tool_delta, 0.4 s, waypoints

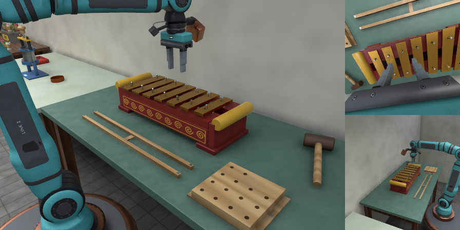R 7 265 943, 0 100 0, -69 0 72, 50. Camera 1280, -1 43 90, 100 3 0

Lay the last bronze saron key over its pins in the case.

R504500496500500500500
